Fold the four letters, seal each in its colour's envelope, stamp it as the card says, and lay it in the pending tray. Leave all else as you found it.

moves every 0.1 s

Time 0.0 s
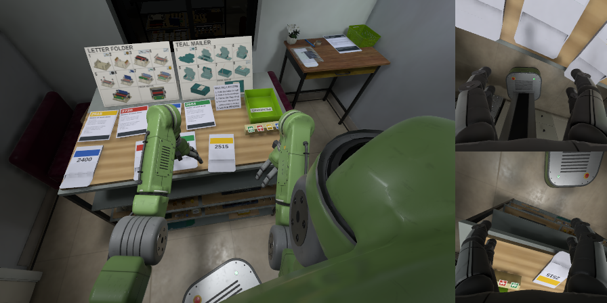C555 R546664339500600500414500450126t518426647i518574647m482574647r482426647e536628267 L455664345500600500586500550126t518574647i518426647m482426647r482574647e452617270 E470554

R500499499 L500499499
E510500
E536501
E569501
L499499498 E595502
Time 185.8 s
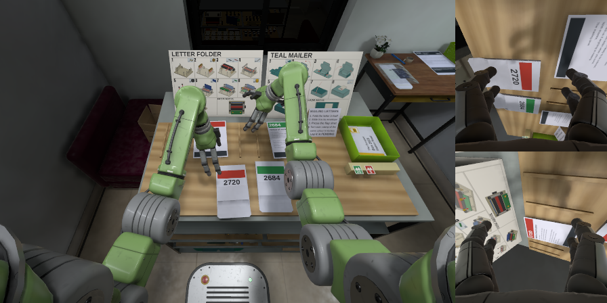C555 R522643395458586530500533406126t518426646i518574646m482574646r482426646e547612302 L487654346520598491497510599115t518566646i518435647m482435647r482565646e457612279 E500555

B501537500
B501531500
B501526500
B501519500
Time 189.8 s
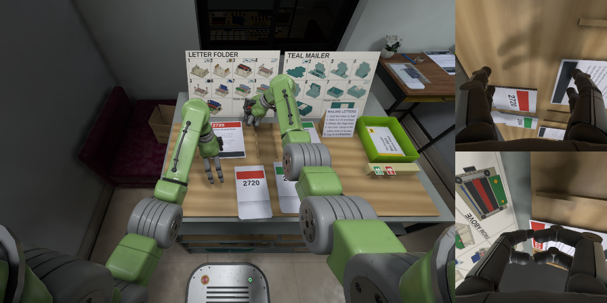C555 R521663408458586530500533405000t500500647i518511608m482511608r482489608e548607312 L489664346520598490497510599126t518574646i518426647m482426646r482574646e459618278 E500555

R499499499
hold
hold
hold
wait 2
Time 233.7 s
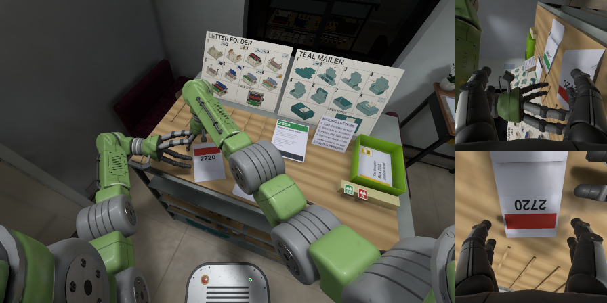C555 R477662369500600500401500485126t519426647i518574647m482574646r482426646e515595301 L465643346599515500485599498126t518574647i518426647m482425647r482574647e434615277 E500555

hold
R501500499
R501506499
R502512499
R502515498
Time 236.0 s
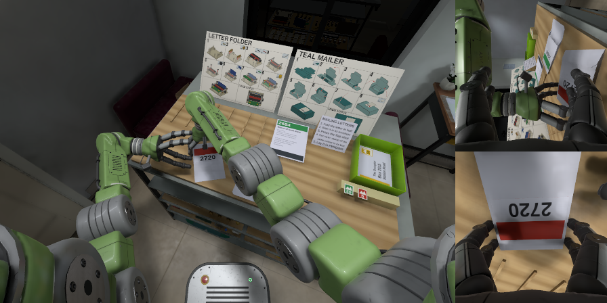C555 R477673369500600500401500486117t519433646i518566646m482566646r482433646e515599302 L465643346599515500485599498126t518574647i518426647m482425647r482574647e434615277 E500555

Rt500505502i500491502m500488502r500513503
Rt500510503i500483503m500481503r500520503
Rt500514503i500478503m500477503r500525503
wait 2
R506495498500500502500
R511489498499500505500
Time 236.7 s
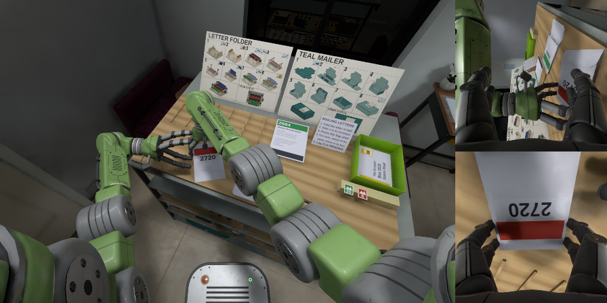C555 R478672369499600500401499485115t519434647i518564646m482565646r482434646e516599301 L465643346599515500485599498126t518574647i518426647m482425647r482574647e434615277 E500555

R516481498499500509500
R518476498498500511500 L502499498
R520475497498501515500
R519477497498501520500
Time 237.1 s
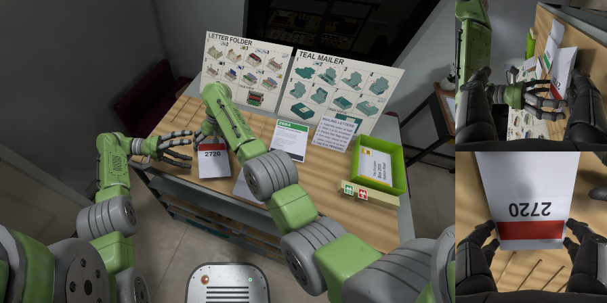C555 R484663368483599498402483486115t519434647i518564646m482565646r482434646e525600298 L465643346599515500485599498126t518574647i518426647m482425647r482574647e434615277 E500555

R517481495498502524500
R514484494497502527500
R512487493497502528500
R512487493498502529500
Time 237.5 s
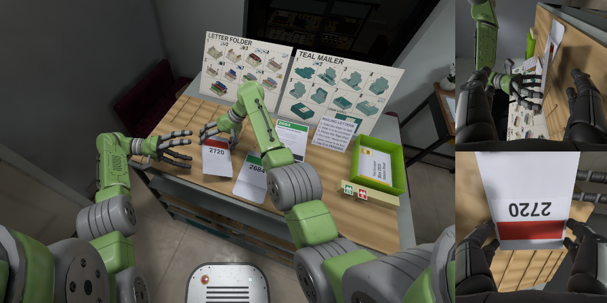C555 R489656366449586496415449490115t519434647i518564646m482565646r482434646e538605293 L465643346599515500485599498126t518574647i518426647m482425647r482574647e434615277 E500555

R512487493498502529500
R512486493497502529500 L502499499
R511487493497503529500 L506499497500500499500
R511488493497503528500 L513498495501500497500
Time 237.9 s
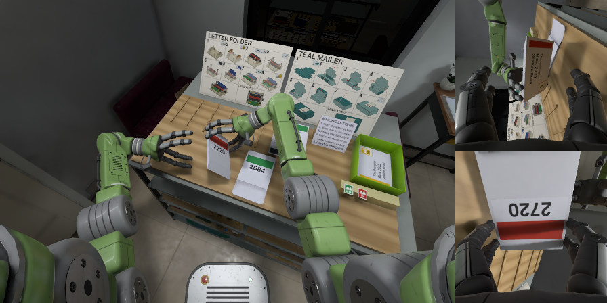C555 R492650364419558497442419495115t519434647i518564646m482565646r482434646e547610289 L466643346599514500486599498126t518574647i518426647m482425647r482574647e434615277 E500555

R510488493498502528500 L523497492501500495500
R510487493498502529500 L531497489501500494500
R510489492498502528500 L534498488501500493500
R509489493498502526500 L533497489501500492500
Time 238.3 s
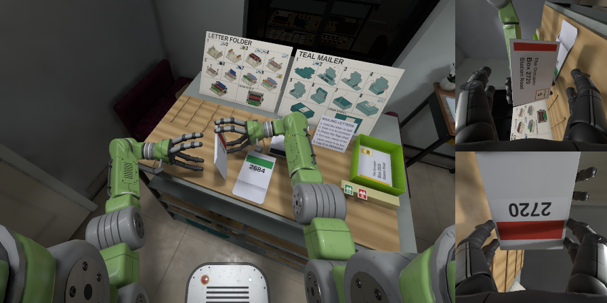C555 R496644362402522499478402499115t519434647i518564646m482565646r482434646e552614287 L477642342600506500494600499126t518574647i518426647m482425647r482574647e439618271 E500555

R506492494498502520500 L526497491501500494500
R504494497499502514500 L517498493501500496500
R502497497500501507500 L508499496
R500499498500500503500
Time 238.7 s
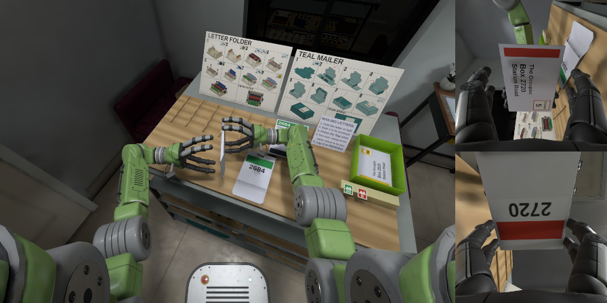C555 R498641360400500501500400500115t519434647i518564646m482565646r482434646e553617286 L485641340600500500500600500126t518574647i518426647m482425647r482574647e442620268 E500555

L500499499
hold
R500499499
hold
hold
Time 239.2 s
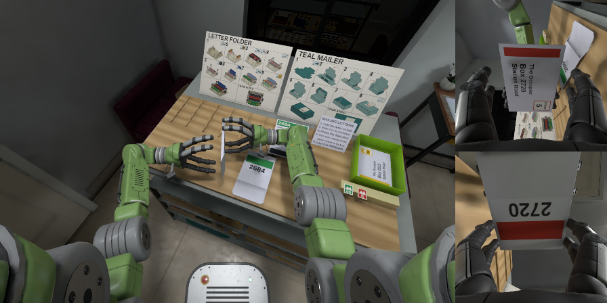C555 R498641360400500501500400500115t519434647i518564646m482565646r482434646e553617287 L485641340600500500500600500126t518574647i518426647m482425647r482574647e443620268 E500555

hold
R499499498
hold
hold
hold
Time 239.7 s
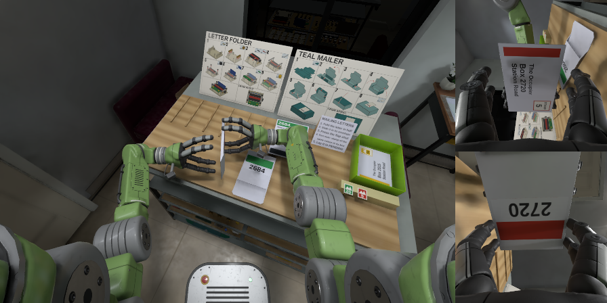C555 R498641360400500501500400500115t519434647i518564646m482565646r482434646e553617286 L485641340600500500500600500126t518574647i518426647m482425647r482574647e443620268 E500555

L507499499t500498501i500503501m500503501r500497501
L513499500500501500500t500494502i500508503m500509503r500491503
L517499500t500499500i500502500m500502500r500498500
L518499500501501500500t500497501i500505502m500506502r500495502
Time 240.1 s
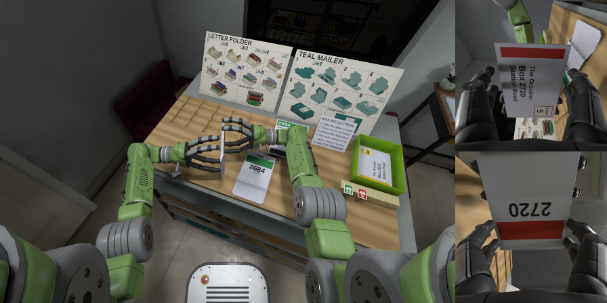C555 R498641360400500501500400500115t519434647i518564646m482565646r482434646e553617286 L491641340600500499500600500124t518571648i518431648m482431648r482569648e444621268 E500555

L515499499t500495501i500508502m500508502r500492502
L511499499t500501499i500498499m500499499r500501499
L506500499t500499500i500502500m500502500r500496501
Lt500497501i500506501m500506501r500492502
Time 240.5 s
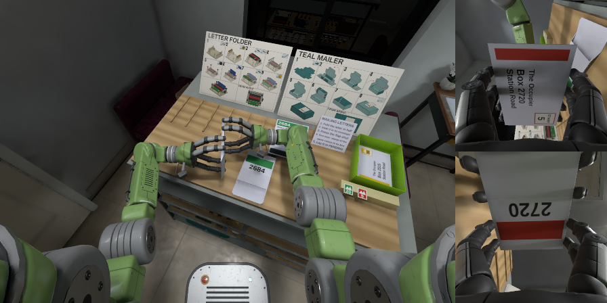C555 R498641360400500501500400500115t519434647i518564646m482565646r482434646e553617286 L495641340600500498500600501120t518569648i518433649m482433648r482568648e445621267 E500555

Lt500502499i500496498m500496498r500503499
Lm500494498r500505498
Lt500504498i500494497m500493498
Lt500501499i500497499m500497499
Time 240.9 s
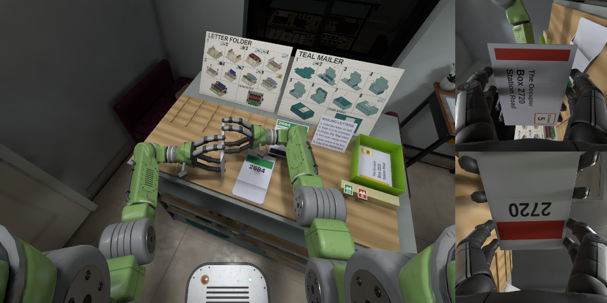C555 R498641360400500501500400500115t519434647i518564646m482565646r482434646e553617286 L495641340600500499500600501126t518571647i518429647m482429647r482571647e445621267 E500555

Li500499500r500500499
L499499498m500501500r500499500
Li500501500
L500499499
hold
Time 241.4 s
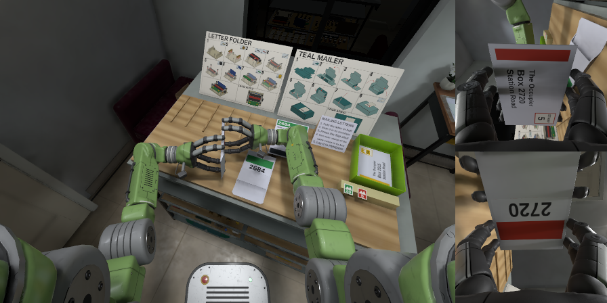C555 R498641360400500501500400500115t519434647i518564646m482565646r482434646e553617286 L494641340600500499500600501126t518572646i518429647m482429647r482571646e445621267 E500555

Rt500512502i500479503
Lt500494500i500505500m500505500r500495500
hold
Li500505500m500505500r500495500
Lt500502500i500505500m500504500r500501500
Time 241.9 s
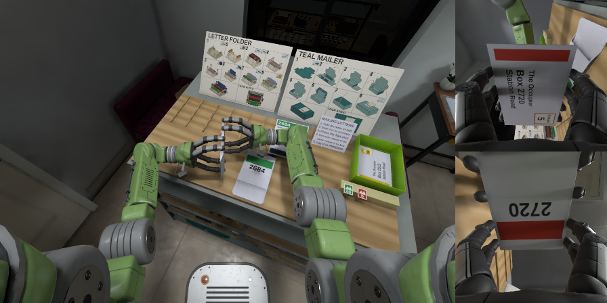C555 R498641360400500501500400500115t519434647i518564647m482565646r482434646e553617286 L494641340600500499500600501118t518567646i518433646m482433647r482567646e445621267 E500555

Lt500499501i500504501m500504501r500495501
Lt500492503i500512503m500512503r500486503
Lt500484504i500519504m500519504r500475504
Lt500484503i500522503m500522503r500474504
Li500523503m500522503
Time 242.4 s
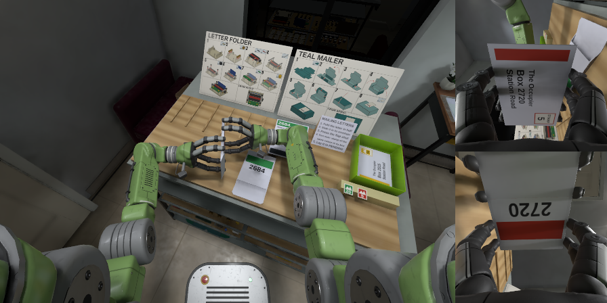C555 R498641360400500501500400501115t519434647i518564647m482565646r482434646e553617286 L494641340600500499500600501114t518566647i518435647m482435647r482566647e445621267 E500555

hold
Lm500523503
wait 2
Rt500506501i500489502m500489502r500512502
R501499499t500499500i500500501m500500501r500500501
Ri500501500m500501500r500499500
R502499499t500498500i500501500m500501500r500499500
R504499499t500498500i500502500m500501500r500498500
R508499499t500498500i500502500m500502500r500497500
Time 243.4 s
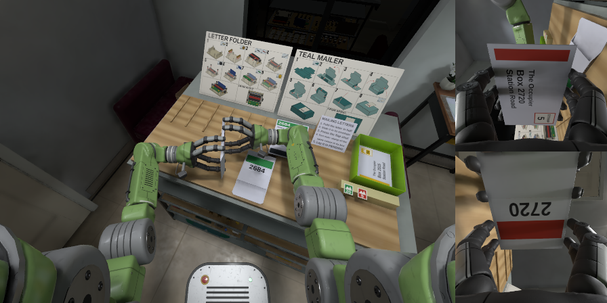C555 R498641360400500501500400500119t519431647i518567646m482567646r482432646e554617286 L494641340600500499500600501114t518566647i518435647m482435647r482566647e445621267 E500555

R514500498t500496500i500506500m500506500r500495500
R519500498t500497500
R514499499i500503500
Rr500500501
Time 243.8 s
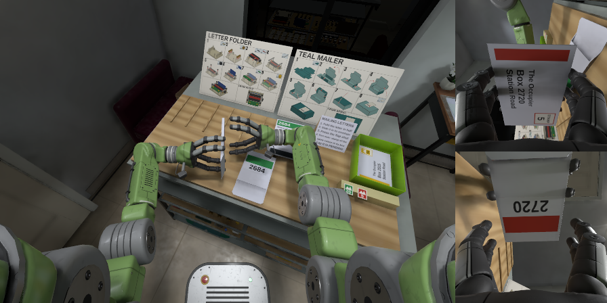C555 R505641360400500501500400500126t519427646i518573646m482573646r482427646e556617287 L494641340600500499500600501114t518566647i518435647m482435647r482566647e445621267 E500555

hold
hold
hold
R500495499e500504499 L500495499e499492503
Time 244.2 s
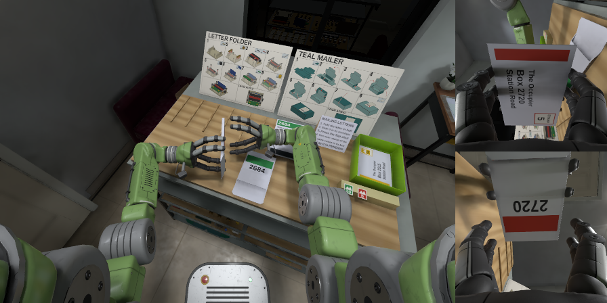C555 R505641360400500501500400500126t519427646i518573646m482573646r482427647e556617287 L494641340600500499500600501114t518566647i518435647m482435647r482566647e445621267 E500555

R500488499e500498499 L500489499e499486503
R500485498e500491500 L500485499e499484503
R500488498e500489502 L500488498e500489502
Le500495502
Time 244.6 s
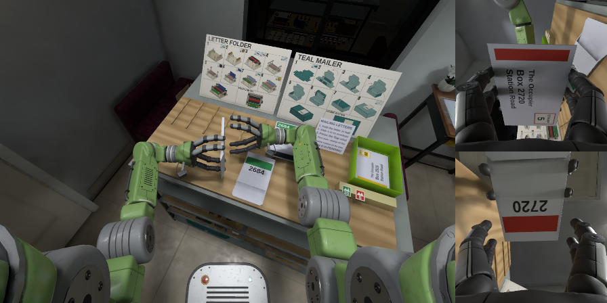C555 R505640360400500501500400500126t519427646i518573646m482573646r482427647e556619286 L494640340600500499500600501114t518566647i518435647m482435647r482566647e445620268 E500555

hold
hold
hold
R500499499 L500499499
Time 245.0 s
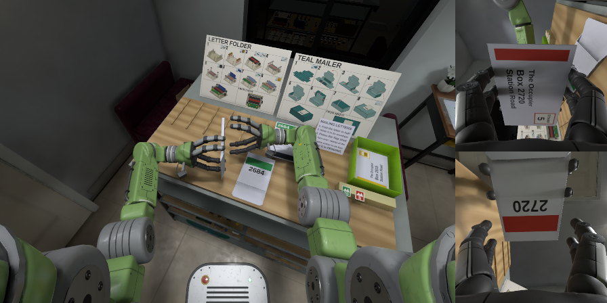C555 R505640360400500501500400500126t519427646i518573646m482573646r482427647e556619286 L494640340600500499500600501114t518566647i518435647m482435647r482566647e445620267 E500555

R501499498501499499500t500505500i500494500m500494500r500505500 L499500499501501501500
R503500497504498496500t500511500i500489500m500488500r500511500 L498502499503503503500
R507501496507497493500t500512500i500488500m500487500r500511500 L497506500506507506500
R510501494512495488500t500509500i500488500m500488500r500511500 L496511500509510510500
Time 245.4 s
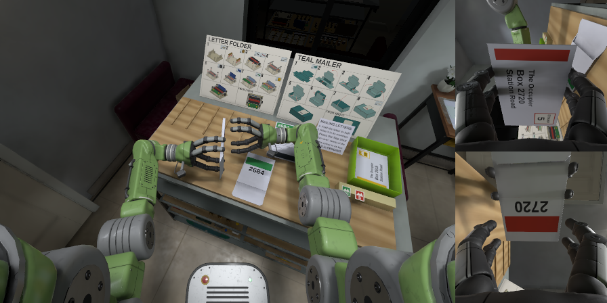C555 R505640360400503499497400497113t519435647i518565647m482564646r482435647e556618287 L494641340600503496497600504114t518566647i518435647m482435647r482566647e445619270 E500555

R513501492515493485500t500506500i500488500m500487500r500511500 L496514501513513514500
R515501490517491482500t500505500i500488500m500487500r500511500 L495516500515515516500
R516502489519491481500t500505500i500488500m500487500r500511500 L494516500516517517500
R516502489519491481500t500507500i500488500m500487500r500511500 L494517500516517517500
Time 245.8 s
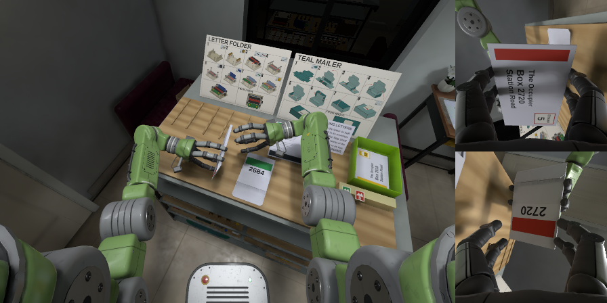C555 R512642356405530492474408470088t519445647i518549647m482547646r482450647e557616285 L491649340593528477479594528114t518566647i518435647m482435647r482566647e444616279 E500555

R515502489519491481500t500508500i500488500m500487500r500511500 L494517500516517517500
R515502489519490480500t500509500i500488500m500488500r500511500 L495517499516517517500
R514502489519490480500t500509500i500488500m500488500r500512500 L494515498517516517500
R512503489519491481500t500509500i500488500m500488500r500512500 L492514495516516517500t500487502i500524503r500475503
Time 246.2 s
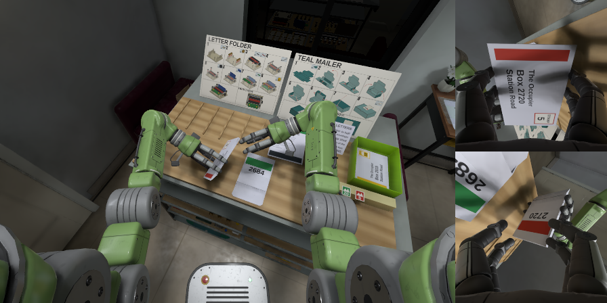C555 R519644352418557492456430443063t519455647i518534647m482533646r482463647e556615280 L488657340576555466468578554114t518566647i518435647m482435647r482566647e447615284 E500555

R509504488519491481500t500509500i500488500m500488500r500512500 L490512492516516517500e509495495
R505505488519491481500t500512500i500488500m500490500r500513500 L488510488516517517500e509492489
R500506488518490481500t500512500i500495500m500495500r500511500 L486508485517517517500e509494482
R495509488518491481500t500512500i500495500m500497500r500506500e494508492 L483506482516517517500e508498476
